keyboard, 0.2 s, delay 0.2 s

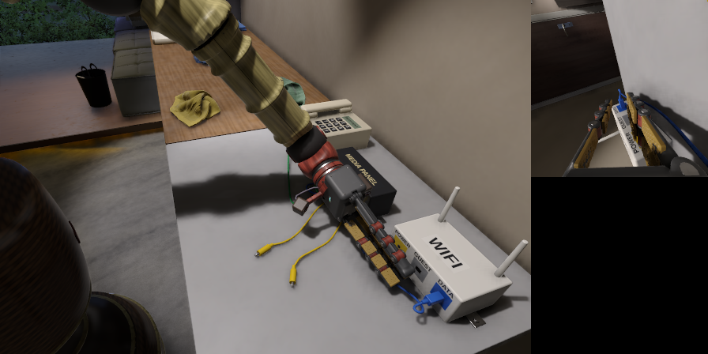R 212 409 284, 45 27 -85, 9 93 35, 30. Camera 1175, 1 63 78, 100 -1 0

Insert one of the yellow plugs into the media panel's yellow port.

> a8 r4 w4 i7 e3 l3
